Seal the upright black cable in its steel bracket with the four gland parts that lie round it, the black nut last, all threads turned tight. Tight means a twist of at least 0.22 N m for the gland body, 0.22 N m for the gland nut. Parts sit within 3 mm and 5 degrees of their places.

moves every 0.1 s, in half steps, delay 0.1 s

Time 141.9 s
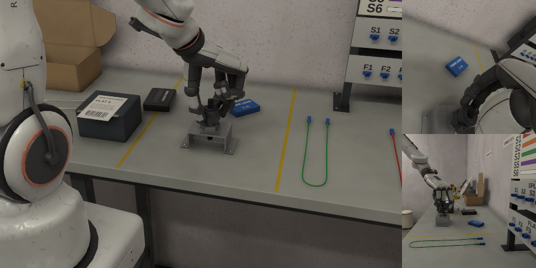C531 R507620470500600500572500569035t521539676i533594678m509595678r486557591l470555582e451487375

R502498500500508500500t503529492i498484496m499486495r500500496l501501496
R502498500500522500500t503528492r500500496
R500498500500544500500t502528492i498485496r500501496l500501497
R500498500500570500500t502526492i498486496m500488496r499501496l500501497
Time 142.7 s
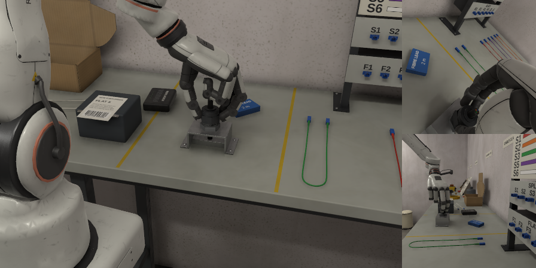C531 R507620470500600501600500499034t520539676i533594678m509594678r486558581l469558574e451489386

R500498500498598500500r500502499l500501499
R500498500500598500500r500502499
R500498500500598500500r499502499
R500498500498596502500
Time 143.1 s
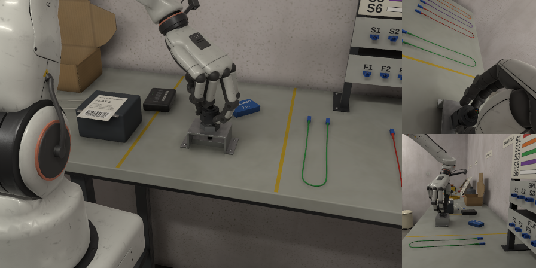C531 R507620470501600501573500432034t520539676i534594678m509595678r486560580l469559572e455497404

R500498500498598502500
R500498500500598502500t504521494
R500498500502598502500
R500498500502598502500
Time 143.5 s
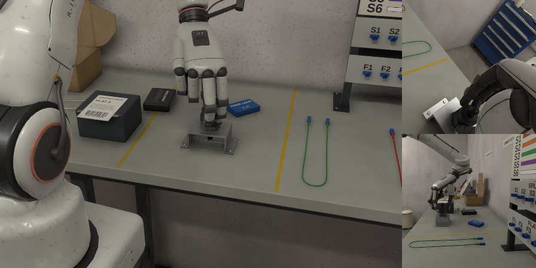C531 R507620470501600499508499400034t521539676i534594678m509595678r485561579l469559572e464507417

R500498500503596504500
R500498500503594504500
R500498500502584502500t501512497i499493498m500494498
R500498498502560502500t500501500i500499500m500499500
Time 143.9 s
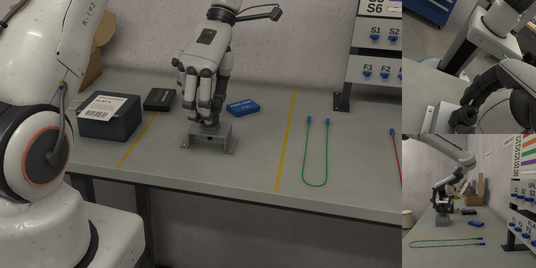C531 R507620470501600499441500420034t522539676i534595678m509595678r485561579l469559572e475513419

R500498498502534502500t500499500i500501500m500501500
R500498498502514502500t500499500i500502500m500502500
R500498500502504502500t500499500i500502500m500502500
Rt500498500i500502500m500502500
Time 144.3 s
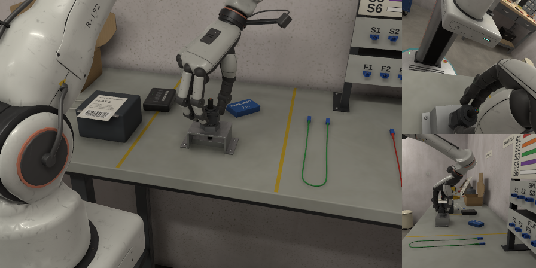C531 R507620470500600499424500435039t521537676i534597679m509597678r485561579l469559572e479513417

R500498498t500494500i500506500m500505500r500499502l500499502
Rt500495500i499505500r500497509l501497507
Ri499503500m500502500r500499507l501498505
Rr500499504l501498507
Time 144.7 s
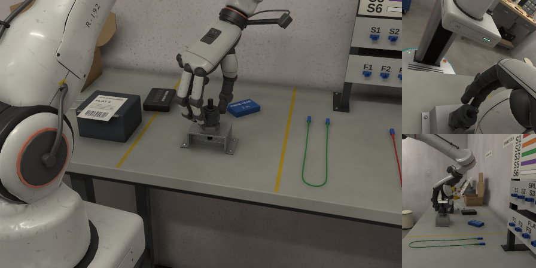C531 R507620470500600500424500435049t521532677i534602679m509602678r485558585l469557577e479513417

Rt500497500i500501499m500502500r500500503l501499506
Rm500502500
Rt500498500r500500503
Ri500501500r500500503l501500501
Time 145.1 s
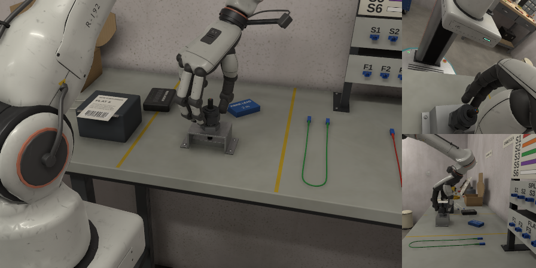C531 R507620470500600500424500435052t521530676i533603678m509604678r485558589l469556583e479513417

R500498498500492500500r500500503l501500501
R500498498500478500500
R498498498500458500500r500499502
R498500498500432500500
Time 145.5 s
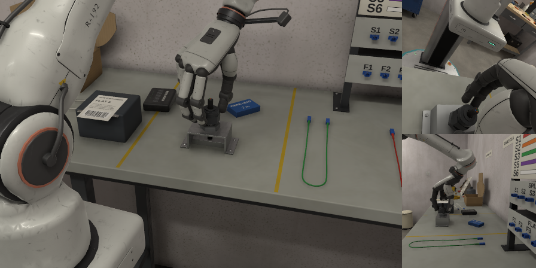C531 R507619470499600500432500427053t521529676i533604678m509604678r486558592l470556585e478513417

R500498500500414498500
R500498500500404498500
R500498498500404498500
R500498498498402498500
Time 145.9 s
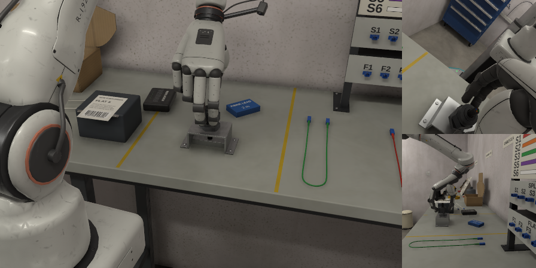C531 R507620470499600501490501401053t521529676i533604678m509604678r486557594l470556585e470511419

R498498500498402498500
R498498500500402498500
R500498498500404498500
R499498496500402498500
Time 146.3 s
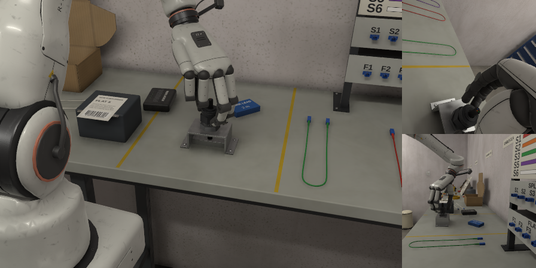C531 R507620470499600500559501419053t521529676i533604678m509604678r486557594l470556585e460502412

R500498498500404498500
R500498498502402498500
R499498496502402500500
R497498494502404500500
